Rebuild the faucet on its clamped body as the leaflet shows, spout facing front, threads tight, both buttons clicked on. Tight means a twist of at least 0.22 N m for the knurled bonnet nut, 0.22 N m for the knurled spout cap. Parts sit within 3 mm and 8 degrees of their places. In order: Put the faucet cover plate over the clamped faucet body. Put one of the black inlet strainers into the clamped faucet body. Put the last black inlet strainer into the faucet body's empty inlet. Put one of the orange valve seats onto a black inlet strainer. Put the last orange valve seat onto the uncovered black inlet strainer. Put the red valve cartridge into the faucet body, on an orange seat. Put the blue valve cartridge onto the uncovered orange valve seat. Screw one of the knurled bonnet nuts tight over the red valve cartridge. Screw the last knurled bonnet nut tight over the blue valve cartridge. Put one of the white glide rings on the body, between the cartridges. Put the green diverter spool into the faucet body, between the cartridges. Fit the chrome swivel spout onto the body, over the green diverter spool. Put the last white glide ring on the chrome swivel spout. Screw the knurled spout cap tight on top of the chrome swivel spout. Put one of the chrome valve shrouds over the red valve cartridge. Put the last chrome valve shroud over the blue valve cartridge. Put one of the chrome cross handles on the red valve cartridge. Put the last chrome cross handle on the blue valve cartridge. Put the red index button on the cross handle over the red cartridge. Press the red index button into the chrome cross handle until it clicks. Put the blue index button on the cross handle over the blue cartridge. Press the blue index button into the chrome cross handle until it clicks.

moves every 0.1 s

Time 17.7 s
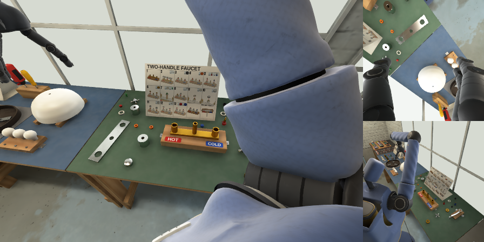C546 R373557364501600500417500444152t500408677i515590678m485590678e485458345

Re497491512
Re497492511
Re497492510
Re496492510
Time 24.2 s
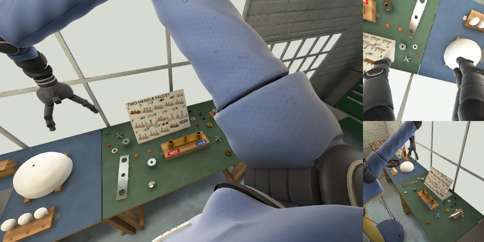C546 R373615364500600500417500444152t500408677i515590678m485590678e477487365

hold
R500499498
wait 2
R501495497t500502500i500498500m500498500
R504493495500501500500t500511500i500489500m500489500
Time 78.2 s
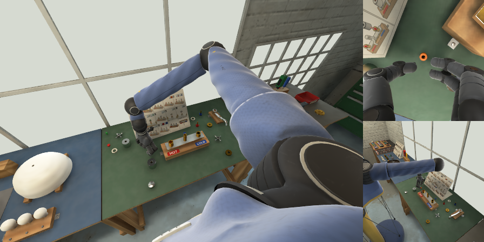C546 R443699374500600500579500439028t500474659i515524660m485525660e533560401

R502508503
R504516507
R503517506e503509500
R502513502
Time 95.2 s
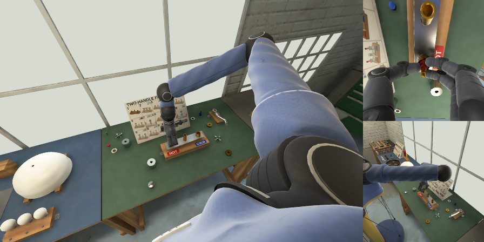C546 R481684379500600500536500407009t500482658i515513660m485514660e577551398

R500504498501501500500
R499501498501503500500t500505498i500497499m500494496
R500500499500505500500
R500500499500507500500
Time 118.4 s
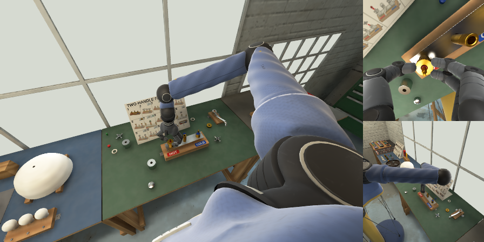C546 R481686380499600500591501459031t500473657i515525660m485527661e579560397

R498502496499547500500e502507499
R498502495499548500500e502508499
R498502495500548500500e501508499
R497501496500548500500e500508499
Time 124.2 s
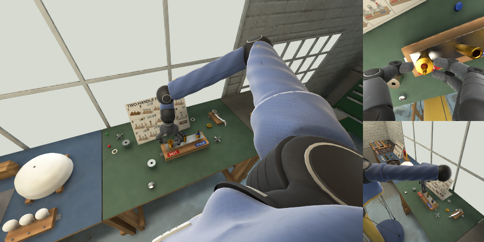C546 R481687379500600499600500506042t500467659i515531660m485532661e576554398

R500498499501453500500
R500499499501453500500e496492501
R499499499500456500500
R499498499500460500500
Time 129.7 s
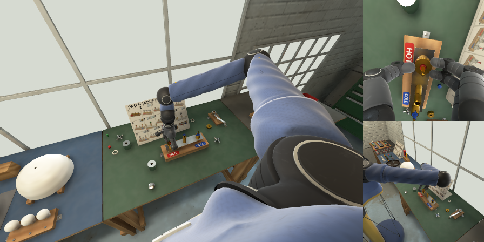C546 R480689379500600500455500589031t500470658i515523660m485524659e580566397

Rt500497500i500504500m500503500
Rt500496500i500505500m500504500
Rt500496501i500506500m500505500
Rt500498500
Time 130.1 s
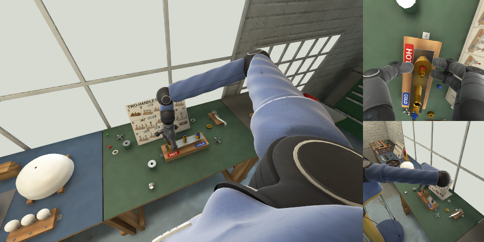C546 R480689379500600500455500589040t500466658i515529660m485529660e580566397

Rt500501500
R500498498500490499500
R500498498501473499500
R500499498501461500500e501496500
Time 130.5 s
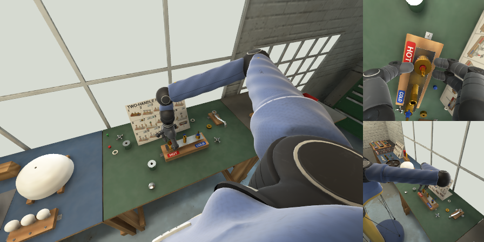C546 R480689379501600500438500579042t500467658i515531660m485531660e579566397

R500499498500456500500
R499498499500454500500e501496500
R499498499500453500500
R499498498500453500500e499495500
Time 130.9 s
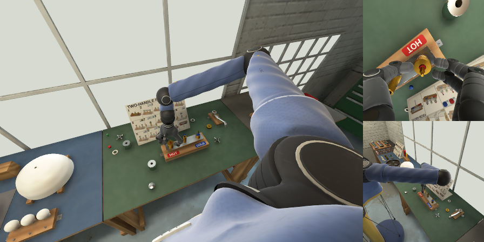C546 R480689379500600500402500521042t500467658i515531660m485531660e579564397

R500499498500453500500
R500499498501453500500e499495500
R500499498501453500500
R499498498500453500500e499495500
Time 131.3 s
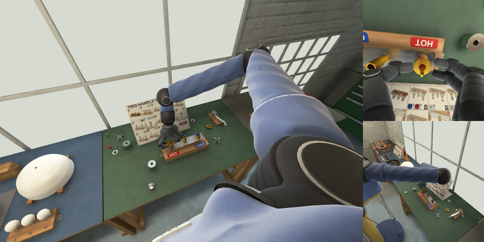C546 R480690379500600501412500452042t500467658i515531660m485531660e578562398

R500499498500453500500
R500499498500453500500e500495500
R500499498500454500500
R500498499501454500500e500494500
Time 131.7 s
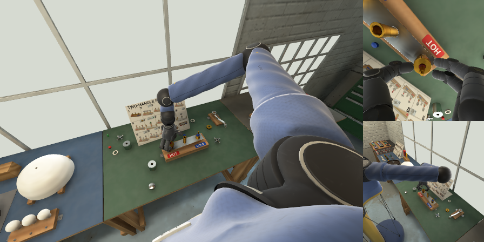C546 R481691378500600500465500406042t500467658i515531660m485531660e577560398

R500498499501453500500
R500498498500453500500
R500499498500453500500e500495500
R500498499501453500500
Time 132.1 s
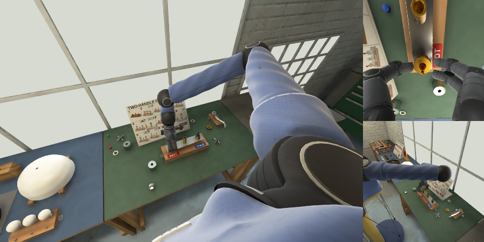C546 R481692378500600500536500407042t500467658i515531660m485531660e576559398

R500499499501454500500
R500499498500454500500e499495500
R500498499500453500500
R500498499501453500500
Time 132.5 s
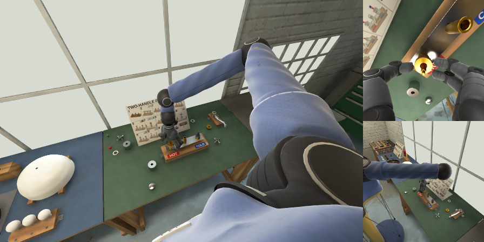C546 R481691378500600500588500453042t500467658i515531660m485531660e575555398

R500498499500453500500e498493500
R500499499500453500500
R500498499500454500500
R499497499501454500500e497492501
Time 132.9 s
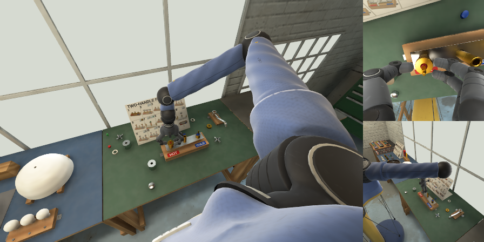C546 R481688379500600499597500522042t500467658i515531660m485531660e574550399

R499499499501454500500
R499500499500457500500
R501500498500465500500e503504499
R500497499500482500500
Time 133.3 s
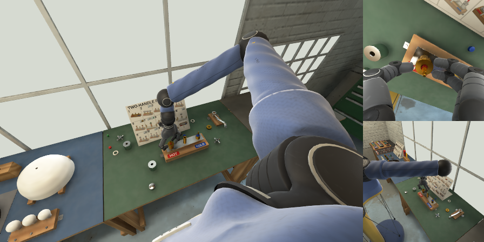C546 R481691379500600500565500576042t500467658i515531660m485531660e572550399

hold
R499498499
hold
hold
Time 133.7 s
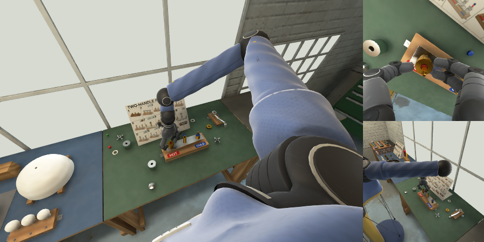C546 R481690379500600499562500578042t500467658i515531660m485531660e572550399

Rt500504500i500498500m500498500
Rt500506500i500495500m500496500
Rm500496500
Rt500504500i500495500m500496500
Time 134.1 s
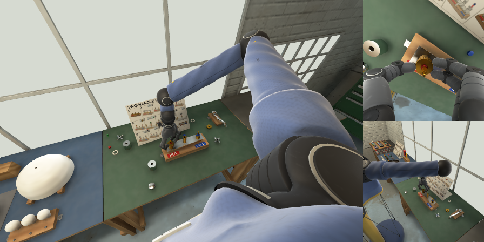C546 R481690379500600499562500578034t500472658i515528660m485528660e572550399

Rt500498500i500495500m500496500
Rm500499500
Rt500501499i500499499m500499499
Rt500506498i500496498m500496498
R499499498501501500500t500508497i500495497m500495498
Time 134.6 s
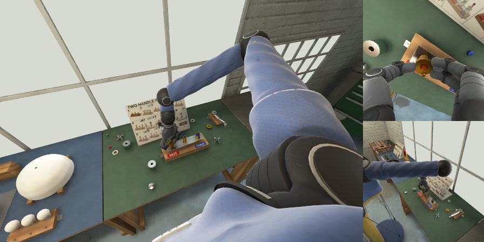C546 R481690379500600499562500578031t500472658i515525660m485526659e572550399

R500498498501513500500t500505498i500496498m500496499
R500498498500530500500t500506498i500494498m500494498
R500499498499541500500i500493498m500493498
R500499498500545500500t500507497i500492497m500492497
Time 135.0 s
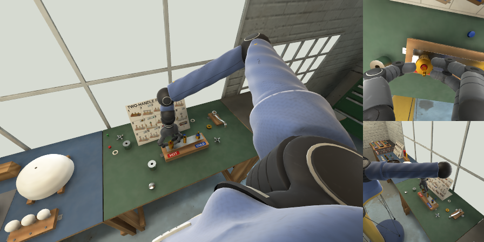C546 R481690379500600499591500541031t500472658i515525660m485526660e574552399

R500499497500546500500t500508497e504507499
R500499497500547500500
R500499497500547500500m500492497
R500499496500547500500e504507499
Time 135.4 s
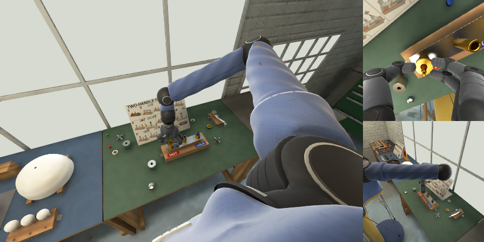C546 R481689379500600500596500471031t500472658i515525660m485526660e576554398

R499499496500547500500e503505500
R499499496500547500500
R499499496499547500500
R499499496499546500500
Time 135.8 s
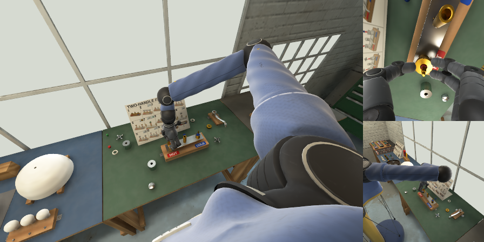C546 R481689379499600500553500415031t500472658i515525660m485525660e577557398

R498499496500546500500e501507499
R498499496500547500500e502503500
R498499496500547500500
R498499497499547500500
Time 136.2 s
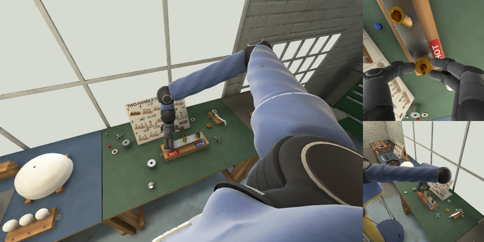C546 R481687379500600501485501401031t500471659i515524660m485524660e578557398

R497499497499547500500e501507499
R497499497500546500500
R497499497500546500500
R498500498499547500500e504506499
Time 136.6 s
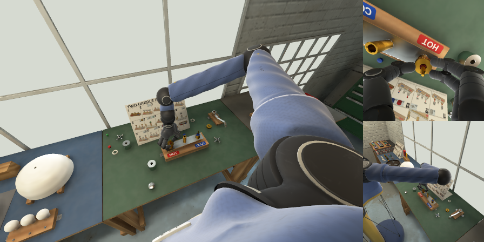C546 R481689379500600501424500435031t500471659i515524660m485524660e578562397

R498500498499547500500
R498499498500546500500
R498500498500546501500e505507498
R498500498500547501500
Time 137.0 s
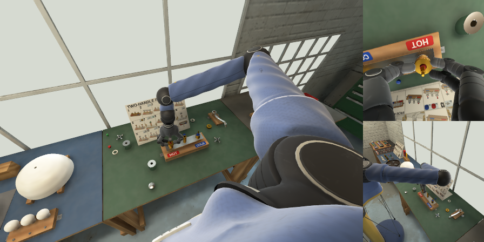C546 R481689379500600500400500501031t500471659i515524660m485524660e579564397

R498499498500547500500
R498499498500547500500e503506499
R498500498500547501500
R498499498500546501500e505505498
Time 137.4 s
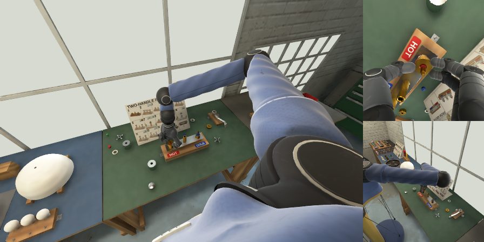C546 R481689379500600500425500567031t500471659i515524660m485524660e579567397

R499499498500542500500
R498499498500531500500
R498499498500515501500
hold
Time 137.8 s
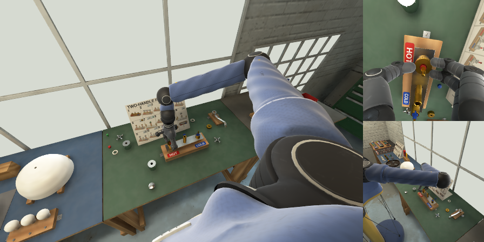C546 R481690379500600500455500589031t500471659i515524660m485524660e580568396

hold
Rt500508497i500495498m500495498
Rt500503499i500498499m500498499
Rt500499500i500501500m500501500
Rt500498500i500502500m500502500
Rt500496500i500504500m500504500
Rt500495500i500505500m500505500
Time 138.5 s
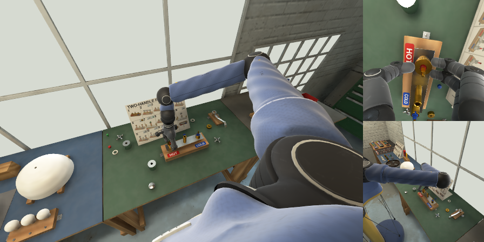C546 R480690379500600500455500589035t500469659i515526660m485526660e580568396

Ri500506500m500505500
Rt500499500i500504500
R500499499500497500500t500501500
R500499498501483499500e499497501
